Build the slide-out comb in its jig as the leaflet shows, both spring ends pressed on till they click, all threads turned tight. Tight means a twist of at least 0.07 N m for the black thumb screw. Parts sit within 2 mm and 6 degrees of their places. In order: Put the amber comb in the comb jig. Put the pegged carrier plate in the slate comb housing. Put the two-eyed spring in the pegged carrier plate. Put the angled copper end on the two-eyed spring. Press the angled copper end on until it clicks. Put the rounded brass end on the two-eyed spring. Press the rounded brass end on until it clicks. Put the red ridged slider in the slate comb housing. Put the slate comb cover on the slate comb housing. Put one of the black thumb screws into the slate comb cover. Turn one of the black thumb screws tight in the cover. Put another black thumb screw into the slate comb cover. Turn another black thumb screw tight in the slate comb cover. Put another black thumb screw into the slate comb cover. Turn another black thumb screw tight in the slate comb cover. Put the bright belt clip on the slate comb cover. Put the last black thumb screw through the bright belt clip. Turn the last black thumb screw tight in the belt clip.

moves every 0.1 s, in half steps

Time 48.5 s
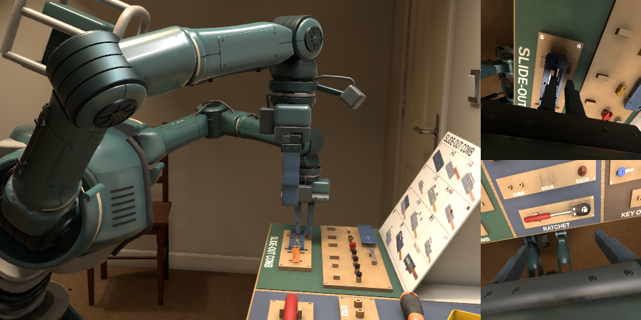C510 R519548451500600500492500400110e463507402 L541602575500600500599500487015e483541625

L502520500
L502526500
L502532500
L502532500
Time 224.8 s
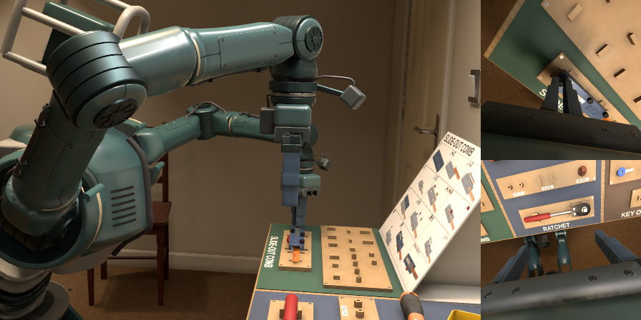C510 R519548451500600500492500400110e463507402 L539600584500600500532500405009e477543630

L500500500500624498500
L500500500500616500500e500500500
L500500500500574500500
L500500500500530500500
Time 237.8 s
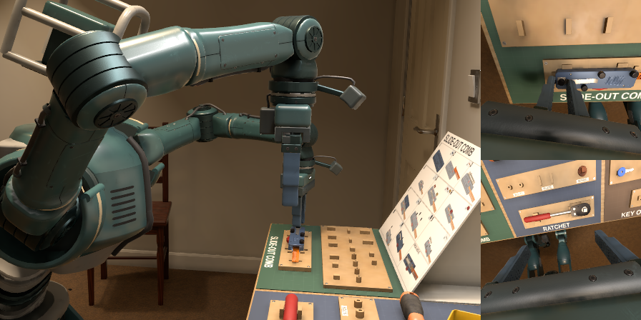C510 R519548451500600500492500400110e463507402 L539598585501600500463500407026e477544630

L482450498
L467440494
L451446492
L442458492
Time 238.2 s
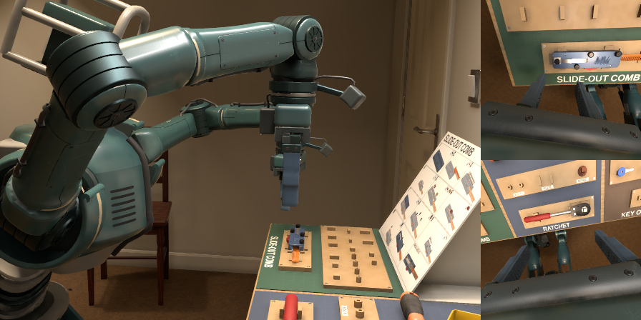C510 R519548451500600500492500400110e463507402 L531587583501600500462500407050e473542632

L450472494
L466482496
L484492498
hold
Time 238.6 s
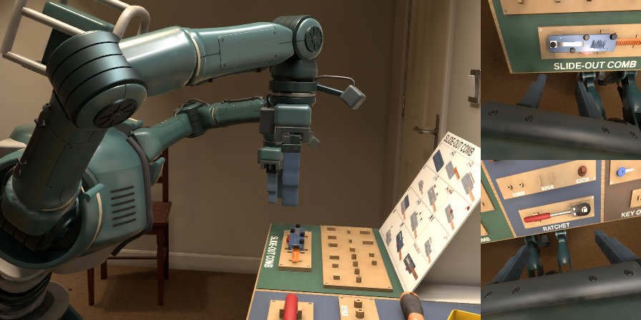C510 R519548451500600500492500400110e463507402 L525584583501600500463500407050e469542634

hold
hold
hold
hold
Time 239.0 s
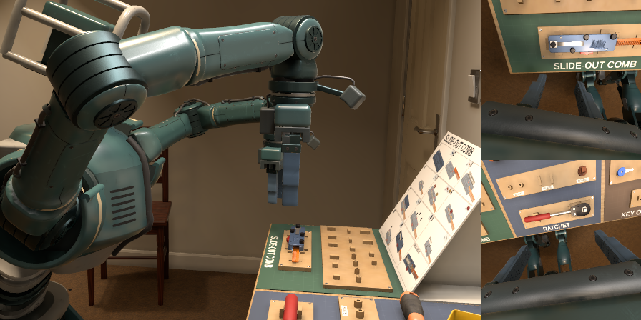C510 R519548451500600500492500400110e463507402 L525584583501600500463500407050e469542634

hold
hold
hold
hold
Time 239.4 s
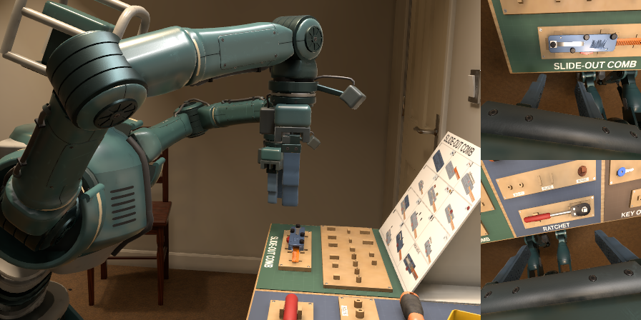C510 R519548451500600500492500400110e463507402 L525584583501600500463500407050e469542634

done
